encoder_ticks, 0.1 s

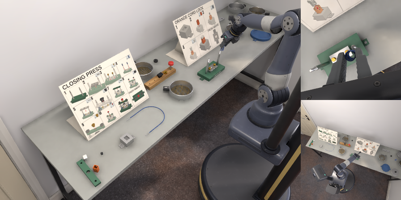R joints 26 10 101 8 45 164, 456 -168 186, 41 -10 -91, -23 -97 0, 19. Torso joints 436. Base. Camera -168 1090 1060, 49 -51 -71, -72 -70 0
2341,2161,3193,2134,2561,3911,19,436,0,0,2048

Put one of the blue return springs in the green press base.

2341,2174,3182,2134,2560,3911,15,436,0,0,2048
